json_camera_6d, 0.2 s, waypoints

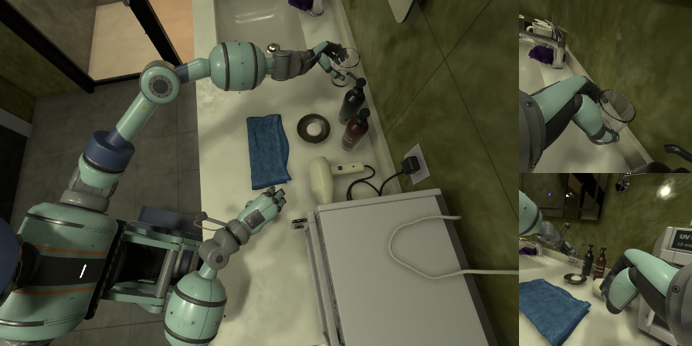R 34 46 680, 37 -37 86, 71 -49 -51, 0, tips 21 44 80, 17 48 124, 6 44 75, -10 40 66. L 257 -332 789, 87 32 37, -21 93 -30, 63, tips 15 -5 125, 21 -83 125, 4 -83 125, -13 -79 121. Camera 774, -11 -32 -94
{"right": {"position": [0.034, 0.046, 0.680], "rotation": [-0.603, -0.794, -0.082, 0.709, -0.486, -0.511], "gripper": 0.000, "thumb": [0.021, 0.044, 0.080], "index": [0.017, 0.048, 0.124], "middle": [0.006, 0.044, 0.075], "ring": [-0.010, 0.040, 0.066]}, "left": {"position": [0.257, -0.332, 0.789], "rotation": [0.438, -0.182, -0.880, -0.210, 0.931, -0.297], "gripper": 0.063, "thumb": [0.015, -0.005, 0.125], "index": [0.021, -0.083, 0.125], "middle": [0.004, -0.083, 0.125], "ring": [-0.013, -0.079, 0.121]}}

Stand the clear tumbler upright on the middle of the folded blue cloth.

{"right": {"position": [0.033, 0.046, 0.679], "rotation": [-0.603, -0.793, -0.082, 0.709, -0.486, -0.512], "gripper": 0.000, "thumb": [0.021, 0.044, 0.080], "index": [0.017, 0.048, 0.125], "middle": [0.006, 0.044, 0.074], "ring": [-0.010, 0.040, 0.067]}, "left": {"position": [0.215, -0.314, 0.780], "rotation": [0.434, -0.153, -0.888, -0.265, 0.920, -0.288], "gripper": 0.048, "thumb": [0.016, -0.029, 0.123], "index": [0.020, -0.070, 0.124], "middle": [0.004, -0.075, 0.124], "ring": [-0.013, -0.076, 0.121]}}
